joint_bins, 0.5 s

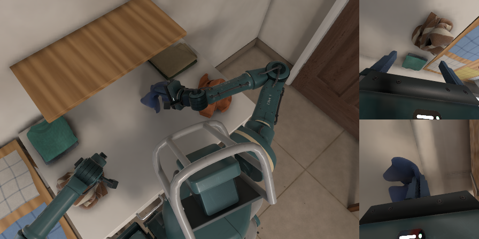R joints 93 69 -95 140 33 -61 -5, 474 -197 982, 84 19 -50, 52 -7 85, 7. L joints 113 56 -95 134 -96 90 -94, 394 198 988, 41 6 -91, -14 99 0, 110. Torso joints 317. Base. Camera 7 129 1891, 31 -30 -90, -68 -73 1

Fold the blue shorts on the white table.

126 124 127 115 131 140 120 12 128 128 128 128 128 128 128 255 128 128 128 128
